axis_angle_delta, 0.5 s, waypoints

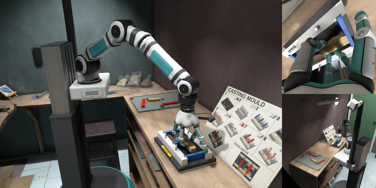R 535 -446 79, 1 -1 -100, -97 -26 0, 30, tips 0 -23 146, 95 -31 142, 14 19 146, -14 18 147, -95 -31 143. Base. Camera 295 -1234 584, 6 94 -33, 100 -7 -3

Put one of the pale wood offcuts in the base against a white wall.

position: 0.0 0.0 -2.4; rotation: 0.17 -0.09 0.98 0.8; gripper: 1.5; thumb: 0.0 0.6 -0.3; index: 0.0 0.0 0.0; middle: 0.1 -0.4 -0.1; ring: -0.1 -0.4 -0.1; little: 0.0 0.0 0.0
base: 0.0 0.0 0.0
